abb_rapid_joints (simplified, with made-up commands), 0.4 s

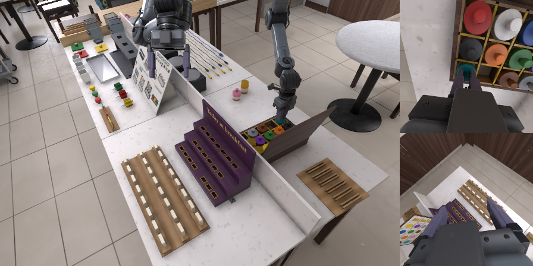R joints 30 20 -37 117 57 -101 -16, 571 -180 508, 65 0 -76, 0 -100 0, 94. L joints -19 -3 4 95 8 -76 21, 302 262 80, 0 0 -100, 55 -83 0, 16. Torso joints 776. Base. Camera 1192 -8 922, -67 -10 -73, -8 99 -6
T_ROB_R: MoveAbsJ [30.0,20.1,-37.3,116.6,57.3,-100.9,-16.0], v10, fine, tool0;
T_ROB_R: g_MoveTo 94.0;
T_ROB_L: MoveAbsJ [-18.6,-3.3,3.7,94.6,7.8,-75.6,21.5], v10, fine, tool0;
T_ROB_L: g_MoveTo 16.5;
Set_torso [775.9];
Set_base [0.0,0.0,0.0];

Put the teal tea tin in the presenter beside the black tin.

T_ROB_L: MoveAbsJ [-18.7,-3.4,3.8,94.7,7.8,-75.7,21.4], v10, fine, tool0;
T_ROB_L: g_MoveTo 54.1;
